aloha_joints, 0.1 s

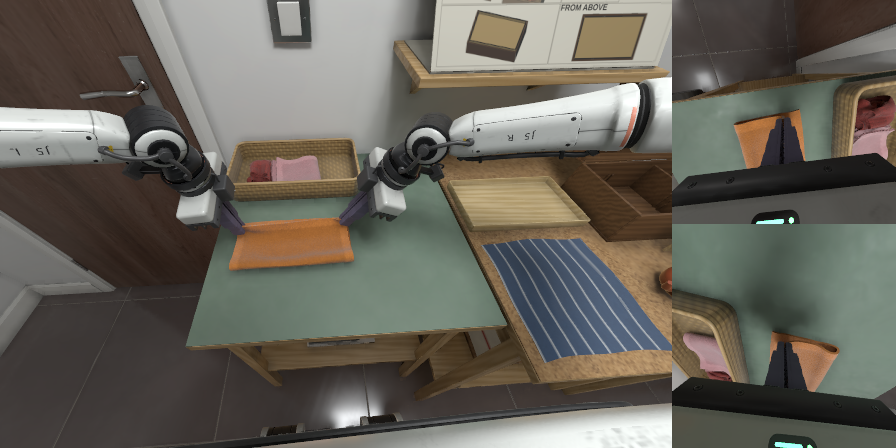R joints 101 35 -118 98 -78 40 -34, 522 -63 840, 20 43 -88, -98 4 -20, 2. L joints 106 40 -119 101 -89 60 -29, 516 177 842, 20 -8 -98, 98 1 20, 3. Torso joints 310. Base. Head -5 50. Camera 147 -7 1274, 64 -6 -77, -9 -100 0
[1.855, 0.690, -2.076, 1.769, -1.552, 1.040, -0.513, 0.02, 1.770, 0.612, -2.053, 1.707, -1.367, 0.697, -0.590, 0.02, 0.310, 0.000, 0.000, 0.000, -0.088, 0.874]

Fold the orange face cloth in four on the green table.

[1.828, 0.673, -2.078, 1.730, -1.566, 1.019, -0.526, 0.14, 1.744, 0.597, -2.054, 1.669, -1.376, 0.682, -0.601, 0.13, 0.310, 0.000, 0.000, 0.000, -0.088, 0.873]
